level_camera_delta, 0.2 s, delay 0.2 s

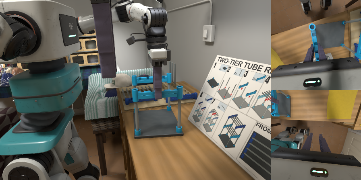R -52 69 339, 0 100 0, 6 0 -100, 30. L 66 235 634, 0 100 0, -2 0 100, 17. Base. Camera 406, -2 32 95, 100 6 0

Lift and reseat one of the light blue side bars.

R500500500 L500495500500500500483
